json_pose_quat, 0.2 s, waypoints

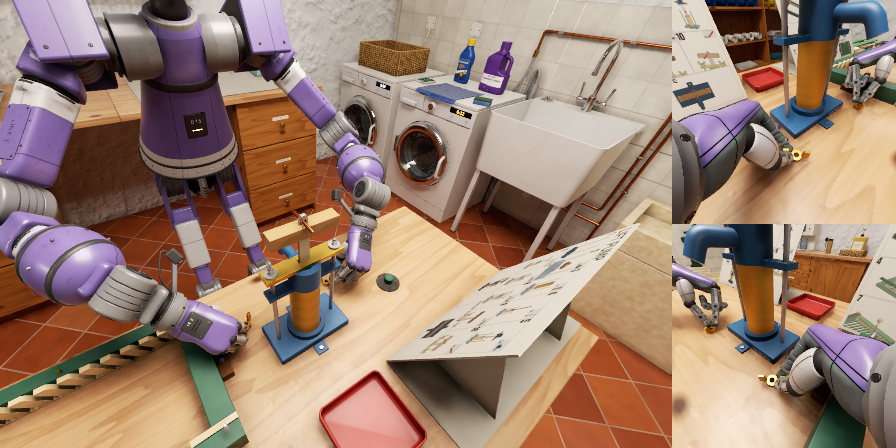R 513 -101 21, -20 46 -87, 91 41 0, 0, tips 14 35 125, 17 48 124, 6 43 68, -10 40 59. L 509 126 21, -18 -47 -86, -93 36 0, 0, tips 15 -39 124, 20 -52 126, 7 -44 64, -10 -42 56. Base. Camera 877 -166 572, -61 48 -63, 58 81 5
{"right": {"position": [0.513, -0.101, 0.021], "rotation": [0.216, -0.526, -0.810, -0.143], "gripper": 0.000, "thumb": [0.014, 0.035, 0.125], "index": [0.017, 0.048, 0.124], "middle": [0.006, 0.043, 0.068], "ring": [-0.010, 0.040, 0.059]}, "left": {"position": [0.509, 0.126, 0.021], "rotation": [0.216, 0.545, -0.797, 0.147], "gripper": 0.000, "thumb": [0.015, -0.039, 0.124], "index": [0.020, -0.052, 0.126], "middle": [0.007, -0.044, 0.064], "ring": [-0.010, -0.042, 0.056]}, "base": [0.000, 0.000, 0.000]}

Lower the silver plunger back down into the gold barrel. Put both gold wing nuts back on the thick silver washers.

{"right": {"position": [0.513, -0.101, 0.041], "thumb": [0.018, 0.052, 0.119], "index": [0.019, 0.038, 0.120], "middle": [0.006, 0.043, 0.065], "ring": [-0.010, 0.041, 0.058]}, "left": {"position": [0.509, 0.126, 0.041], "gripper": 0.001, "thumb": [0.018, -0.052, 0.119], "index": [0.020, -0.037, 0.120], "middle": [0.006, -0.045, 0.063], "ring": [-0.010, -0.041, 0.057]}, "base": [0.000, -0.001, 0.000]}
